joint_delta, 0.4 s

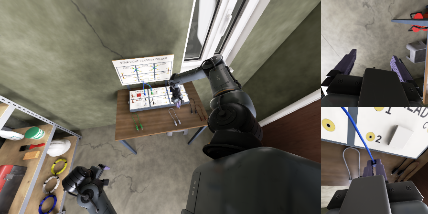R joints 40 81 -84 76 -59 2 117, 233 -629 856, -22 1 -97, -51 -85 11, 12. L joints 18 -5 -25 90 11 -108 15, 492 63 951, 0 0 -100, 0 -100 0, 94. Torso joints 550. Base. Head -69 57. Camera 185 -65 1669, 20 -50 -84, -93 -36 0

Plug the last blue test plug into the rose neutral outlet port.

R513590539616589389613488 B500500500 E500500
